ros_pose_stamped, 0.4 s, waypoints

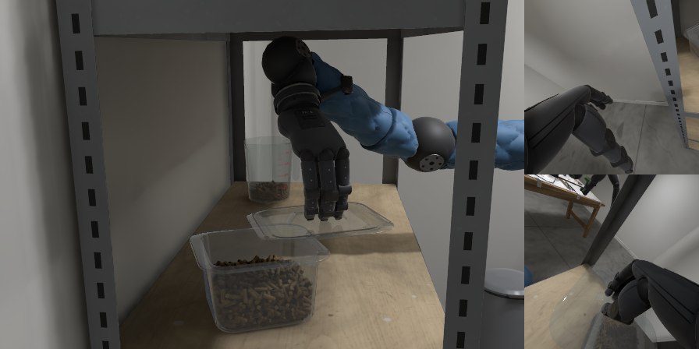R 609 -392 1104, -4 5 -100, 41 91 3, 13, tips 17 30 123, 25 59 124, 6 60 124, -14 60 121. L 550 -37 1163, 0 0 -100, -100 0 0, 96, tips 17 13 122, 29 -106 123, 6 -107 125, -18 -107 121. Camera 1096 115 1315, -58 -78 -23, -80 60 -2
right_pose: {position: {x: 0.6086, y: -0.3918, z: 1.1043}, orientation: {x: -0.211, y: -0.977, z: -0.019, w: 0.024}}
right_gripper: {position: 0.0128}
right_thumb: {thumb_x: 0.0171, thumb_y: 0.0302, thumb_z: 0.1235}
right_index: {index_x: 0.0246, index_y: 0.0594, index_z: 0.1245}
right_middle: {middle_x: 0.0056, middle_y: 0.0596, middle_z: 0.1242}
right_ring: {ring_x: -0.0137, ring_y: 0.0596, ring_z: 0.1210}
left_pose: {position: {x: 0.5504, y: -0.0366, z: 1.1626}, orientation: {x: 0.708, y: -0.707, z: -0.001, w: 0.000}}
left_gripper: {position: 0.0960}
left_thumb: {thumb_x: 0.0169, thumb_y: 0.0126, thumb_z: 0.1220}
left_index: {index_x: 0.0291, index_y: -0.1060, index_z: 0.1235}
left_middle: {middle_x: 0.0056, middle_y: -0.1069, middle_z: 0.1246}
left_ring: {ring_x: -0.0180, ring_y: -0.1070, ring_z: 0.1210}

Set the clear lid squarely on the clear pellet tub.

right_pose: {position: {x: 0.6174, y: -0.4179, z: 1.0920}, orientation: {x: -0.212, y: -0.977, z: -0.021, w: 0.023}}
right_gripper: {position: 0.0005}
right_thumb: {thumb_x: 0.0191, thumb_y: 0.0481, thumb_z: 0.1181}
right_index: {index_x: 0.0237, index_y: 0.0490, index_z: 0.1208}
right_middle: {middle_x: 0.0056, middle_y: 0.0546, middle_z: 0.1212}
right_ring: {ring_x: -0.0137, ring_y: 0.0576, ring_z: 0.1201}
left_pose: {position: {x: 0.5509, y: -0.0364, z: 1.1626}, orientation: {x: 0.708, y: -0.707, z: -0.001, w: 0.000}}
